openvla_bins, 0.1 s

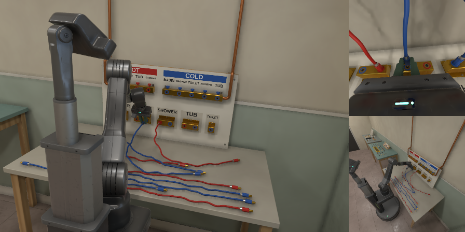R -188 33 1622, 5 67 74, -97 -13 19, 16. Base. Camera 1531, 6 -94 -34

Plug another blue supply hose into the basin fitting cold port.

129 127 129 128 128 128 0 128 128 128
